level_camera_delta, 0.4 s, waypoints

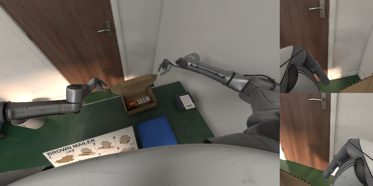R 157 617 582, -52 83 -20, -35 0 94, 12, tips 15 30 134, 17 70 136, 7 47 80, -11 44 72. L -232 615 435, 53 83 19, 35 0 -94, 12, tips 15 -30 135, 17 -71 136, 7 -47 80, -11 -44 71. Base. Head -9 57. Camera 832, 0 84 54, 100 0 0

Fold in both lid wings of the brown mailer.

R499500500500500500499t500500500i500500500m500500499r500500500 L500500500500500500501t500501500i500500500m500500501r500500499 B501500500 E495499
